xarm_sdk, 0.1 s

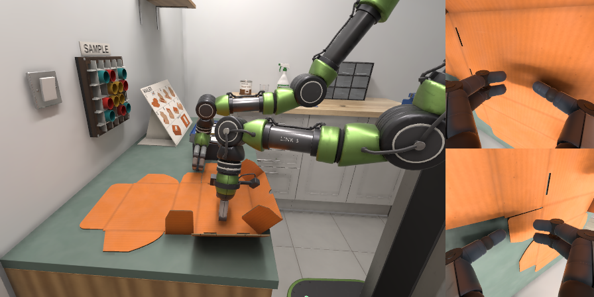R 633 -194 838, 11 50 -86, -9 86 50, 40, tips 0 -29 129, 12 28 130, -12 28 130. L 541 5 833, 8 -40 -91, 4 92 -40, 38, tips 0 28 128, 12 -28 130, -12 -28 130. Base. Camera 547 569 1240, -1 -93 -38, -100 -1 3
right.set_servo_cartesian([633.2, -194.3, 838.3, 149.9, 8.0, -178.8])
right.set_gripper_position(268)
right.move_thumb(0.0, -29.4, 129.5)
right.move_index(11.5, 27.6, 130.5)
right.move_middle(-11.5, 27.6, 130.5)
left.set_servo_cartesian([540.6, 5.1, 833.5, -156.2, 5.2, -179.9])
left.set_gripper_position(257)
left.move_thumb(0.0, 27.6, 127.9)
left.move_index(11.5, -27.5, 130.4)
left.move_middle(-11.5, -27.5, 130.4)
base.move(0.0, 0.0, 0.0)

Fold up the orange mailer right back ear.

right.set_servo_cartesian([635.0, -189.9, 832.9, 149.9, 8.0, -178.4])
right.set_gripper_position(267)
right.move_thumb(0.0, -29.1, 129.4)
right.move_index(11.5, 27.6, 130.4)
right.move_middle(-11.5, 27.6, 130.4)
left.set_servo_cartesian([537.4, 5.7, 819.3, -155.1, 4.8, -179.9])
left.set_gripper_position(397)
left.move_thumb(0.0, 49.2, 134.9)
left.move_index(11.5, -27.8, 130.5)
left.move_middle(-11.5, -27.8, 130.5)
